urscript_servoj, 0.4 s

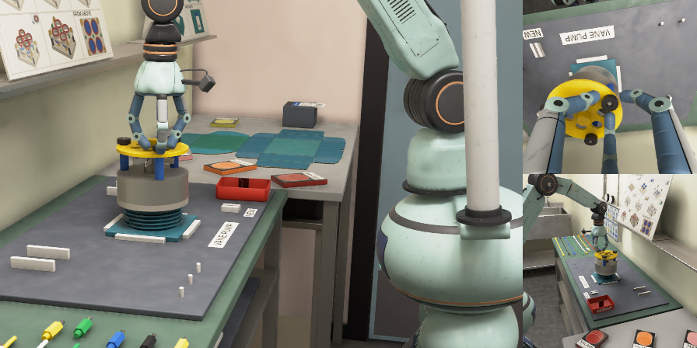R joints -22 22 91 -3 59 -30, 478 190 191, 1 0 -100, 59 80 1, 35, tips 0 -25 146, 22 13 147, -22 13 147. Torso joints 286. Base. Camera 67 1431 465, 17 -95 -24, -98 -18 3
servoj([-0.3819, 0.3858, 1.5921, -0.0595, 1.0363, -0.5265])
rq_move(193)
set_thumb([0.000, -0.025, 0.146])
set_index([0.022, 0.013, 0.147])
set_middle([-0.022, 0.013, 0.147])
set_torso([0.286])
set_base([0.000, 0.000, 0.0000])

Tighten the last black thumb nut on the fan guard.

servoj([-0.3805, 0.3877, 1.5888, -0.0544, 1.0406, -1.5046])
rq_move(192)
set_thumb([0.000, -0.026, 0.146])
set_middle([-0.021, 0.012, 0.147])
set_base([0.000, 0.000, 0.0002])
